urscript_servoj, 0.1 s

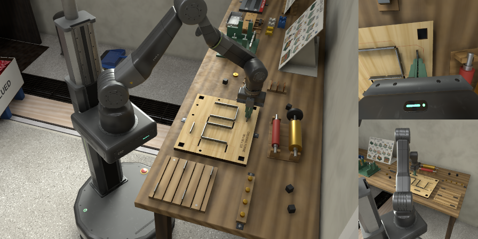R joints -59 50 77 0 52 -62, 401 443 18, 0 0 -100, 86 51 0, 2. Torso joints 474. Base. Camera 1048 -541 1039, -55 49 -68, 67 74 0
servoj([-1.0285, 0.8804, 1.3491, 0.0070, 0.9094, -1.0765])
rq_move(251)
set_torso([0.474])
set_base([0.000, 0.000, 0.0000])

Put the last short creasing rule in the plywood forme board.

servoj([-1.0296, 0.8855, 1.3526, 0.0061, 0.9010, -1.0751])
rq_move(214)
